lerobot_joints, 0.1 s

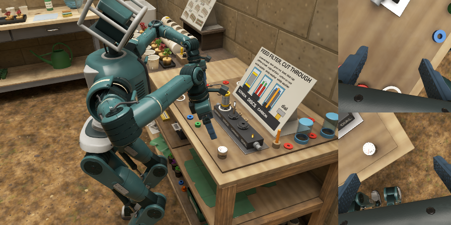R joints 140 66 -120 126 -82 81 56, 405 -266 238, 34 0 -94, 1 -100 0, 110. L joints 112 71 -110 127 -82 68 5, 389 229 134, 17 -28 -95, -76 -65 6, 77. Torso joints 335. Base. Camera 306 -1074 834, -5 83 -55, 100 3 -4
{"right_j1.pos": 139.9, "right_j2.pos": 65.6, "right_j3.pos": -120.1, "right_j4.pos": 126.1, "right_j5.pos": -81.6, "right_j6.pos": 81.0, "right_j7.pos": 56.2, "right_grip.pos": 100, "left_j1.pos": 111.5, "left_j2.pos": 71.2, "left_j3.pos": -109.7, "left_j4.pos": 126.5, "left_j5.pos": -82.4, "left_j6.pos": 67.8, "left_j7.pos": 4.8, "left_grip.pos": 70, "t1.pos": 334.9, "forward.pos": 0.0, "left.pos": 0.0, "turn_left.pos": 0.0}

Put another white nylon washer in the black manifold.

{"right_j1.pos": 139.9, "right_j2.pos": 65.5, "right_j3.pos": -120.1, "right_j4.pos": 126.1, "right_j5.pos": -81.7, "right_j6.pos": 81.1, "right_j7.pos": 56.3, "right_grip.pos": 100, "left_j1.pos": 108.4, "left_j2.pos": 79.1, "left_j3.pos": -109.3, "left_j4.pos": 125.8, "left_j5.pos": -75.6, "left_j6.pos": 71.7, "left_j7.pos": -26.1, "left_grip.pos": 70, "t1.pos": 335.0, "forward.pos": 0.0, "left.pos": -0.1, "turn_left.pos": 0.0}
